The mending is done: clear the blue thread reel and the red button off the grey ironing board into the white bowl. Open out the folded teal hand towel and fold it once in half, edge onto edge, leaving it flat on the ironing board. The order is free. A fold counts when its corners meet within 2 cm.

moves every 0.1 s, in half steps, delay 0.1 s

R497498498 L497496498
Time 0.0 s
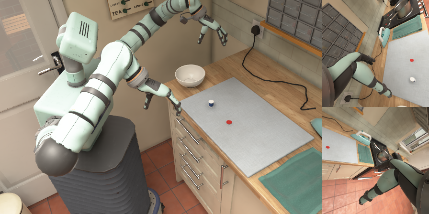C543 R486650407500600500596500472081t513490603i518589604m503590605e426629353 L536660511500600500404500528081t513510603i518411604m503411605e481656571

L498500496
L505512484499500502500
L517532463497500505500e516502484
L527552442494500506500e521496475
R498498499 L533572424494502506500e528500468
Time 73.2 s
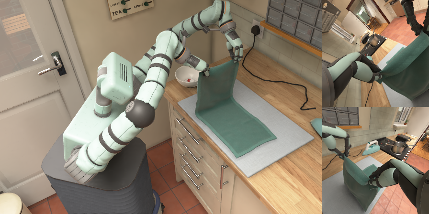C543 R528680477532586540568509428000t513532606i519544606m502543605e468661412 L560681494506600494452508587000t513470605i518457606m506458605e498677555

R534548427499516509500 L532550426521500500500
R533548429502514508500 L532546426520498498500
R532550433503512506500 L533548429520498498500
R530554437504508505500 L530554432521498496500
R528556440507506504500 L529558434520498493500
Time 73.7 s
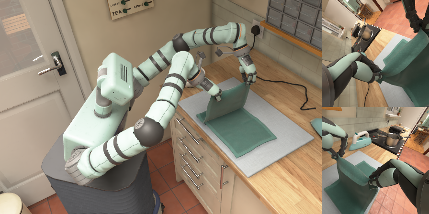C543 R537694460531587539560515421000t513532606i519544606m502543605e474668398 L569694477507599512451493587000t513470605i518457606m506458605e507677537

R527558442507504504500 L528558433521498492500
R526558443507504504500 L527560435521498492500
R525562445510506503500e519560448 L526564439521496492500
R524568447510506503500 L524568442523494493500
R522574450511504504500 L521572448526494492500
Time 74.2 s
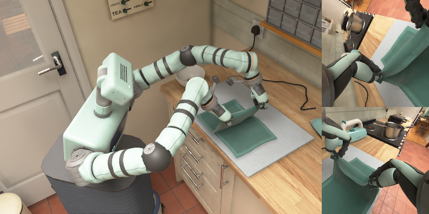C543 R546712445529584545555523420000t513532606i519544606m502543605e478682384 L578712460512594533448478582000t513470605i518458605m506458605e513681517

R518574457511504504500 L517574455526494492500
R514564464507504504500 L512564463518496492500e505528431
R512552472503502502500 L509552473510498494500
R508540479 L507540481
R506530485 L506532485503500499500
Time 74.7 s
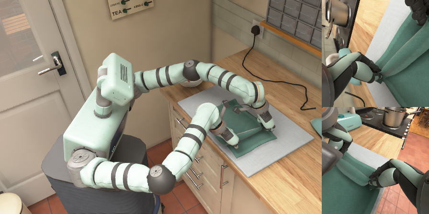C543 R550729436528582549553530420000t513532606i519544606m502543605e479694375 L583729451514587546444469576000t513470605i518458605m506458605e515688503

R502516492 L502516492
hold
hold
hold
hold
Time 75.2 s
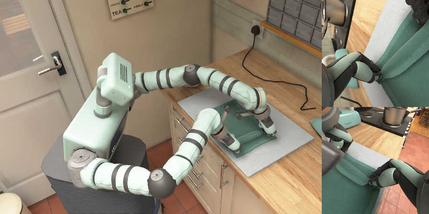C543 R551731435528582549553530420000t513532606i519544606m502543605e479696375 L584731450514587547444468576000t513470605i518458605m506458605e515690500

hold
R499496502 L496498502
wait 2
R497496501 L495496501
hold
R499496502 L496496502
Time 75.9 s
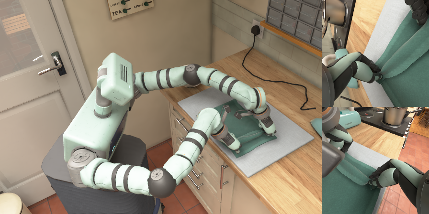C543 R551731435528582549553530420000t513532606i519544606m502543605e479696375 L584732450514587547444468576000t513470605i518458605m506458605e515690501

R504498505 L504496505
R509498508 L509498508
hold
L498496503
R498496499
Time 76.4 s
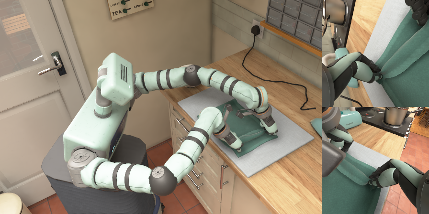C543 R553731437528583549553530420000t513532606i519544606m502543605e480696377 L585732451514587547444468576000t513470605i518458605m506458605e515691500

hold
hold
R496496502493502496500 L494496506491504495500
R494494506485504494500t502524489i498486494m501497498 L492494509483506493500t503478491i499513494m498505497
R492492509482504494500t501505496i499502498m501508500 L490494513481508493500t501495497i500497499m498492499
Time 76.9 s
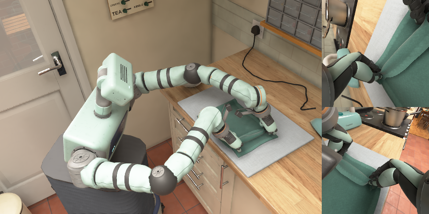C543 R553731437531584544552524418000t513533606i519544606m502544605e480694378 L585731452518589542445474579000t512470605i517457605m506458605e516690507

R492494509482504494500t500488499i499514500m501514500 L490494513482508492500t500510500i501485501m499483501
R494494506481504493500t499484499i497518499e501476526 L489494510480508491500t501514500i502483500m499484500
R494494506481504493500t500481500i498517499m501514501e501472531 L490494508479508492500t500516500i502482499m499486500
R493494508482504494500t500491500i499508500m500508501e501474533 L490494508481508493500t500508500i500491499m499493500
R494494506482504494500i500502500m500504500e498472531 L489496510482508492500i500497499m500497500
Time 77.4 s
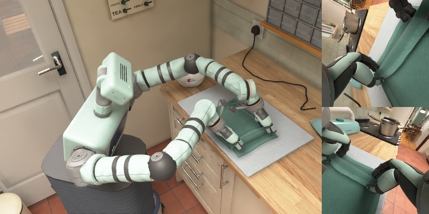C543 R552730438537589528550507414034t513516604i517563605m504561605e480686386 L583731454528593523450494586033t512484604i518437605m503439605e516690522

R494494506482504494500t500501500e498476531 L492494509482508492500t500499500i500501500
R493494505482504494500e499476537 L492496509482508492500
R493494505481504493500i500499500e499478541 L490496508480508491500
R493496505479504492500e499482541 L492496509481508493500
R498500499484504495500 L498500499487506495500
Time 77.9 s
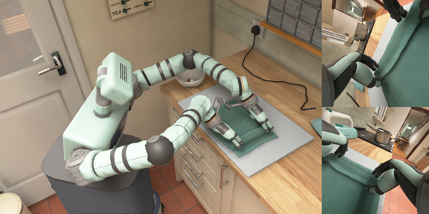C543 R551730439544589509546486412032t513517604i518562605m504562605e479679395 L582730456537593502457515589032t513483604i518438605m504438605e514693535

R504504486492502498500 L503506488
R509504473 L509506473
R514498464 L514498464500500500500
R517494463 L515492462
R518492462 L515490462
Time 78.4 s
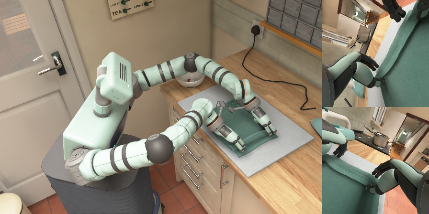C543 R554731433544589507546484412032t513517604i518562605m504562605e479679393 L586731449538593501458516589032t513483604i518438605m504438605e516695528

R517494459 L516492461
R517492459 L519492460
R518474462 L516476461
R514452464 L513454466
R498426471499496502500 L503428488499498502500
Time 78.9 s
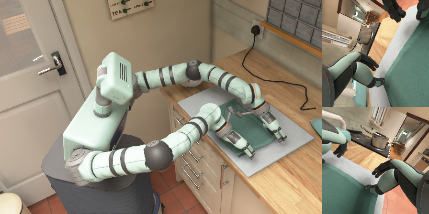C543 R560725422544589507546484412032t513517604i518562605m504562605e477678387 L592726439537593501458516589032t513483604i518438605m504438605e517695514

R481410477500492504500 L492414514500496504500
R464414479501486510500 L479416543500492507500
R452428474502482513500 L471428566502488513500e487456539
R449438472501480514500 L467438576503486515500
R449442472501478514500 L467440580502486517500
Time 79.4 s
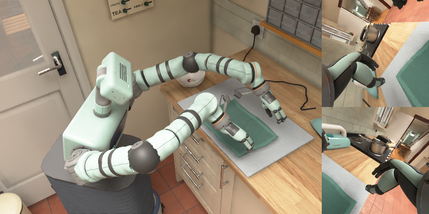C543 R551705416535593513558489420032t513517604i518562605m504562605e467667377 L586706452529596505449511585032t513483604i518438605m504438605e514684521

R450442475501478514500 L467440580502488517500
R450442475501480514500 L466440582502488517500
R448442474501480514500 L464440581503486518500
R451448476501482514500 L467444576504486516500
R470468485501488510500 L480464546
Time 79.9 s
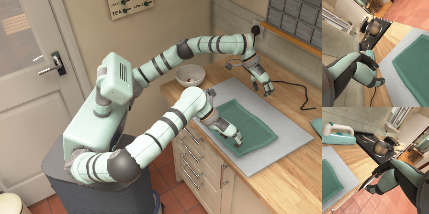C543 R536690408518596519575499433032t513517604i518562605m504562605e456661366 L577690475512599509438501578032t513483604i518438605m504438605e508676533

R490488494
L499498502501500503500
hold
R497496501
hold
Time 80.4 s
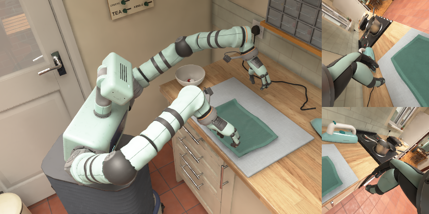C543 R536689408517597519575500434032t513517604i518562605m504562605e455661366 L577690475511599509438500578032t513483604i518438605m504438605e508676534

R496496500
hold
R497498498 L497498498
hold
L496496500
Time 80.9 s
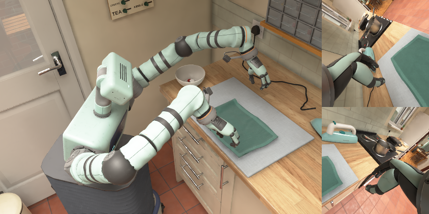C543 R536689408517597519575500434032t513517604i518562605m504562605e455661366 L576690475511599509438500578032t513483604i518438605m504438605e508675534

hold
hold
hold
hold
hold
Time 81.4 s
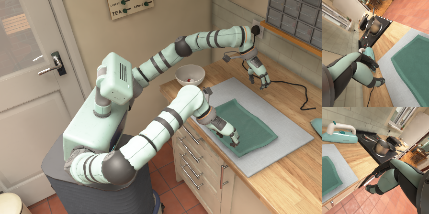C543 R536689408517597519575500434032t513517604i518562605m504562605e455661366 L576690475511599509438500578032t513483604i518438605m504438605e508675534

hold
hold
hold
hold
hold
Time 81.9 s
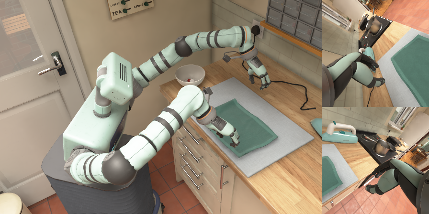C543 R536689408517597519575500434032t513517604i518562605m504562605e455661366 L576690475511599509438500578032t513483604i518438605m504438605e508675534

done
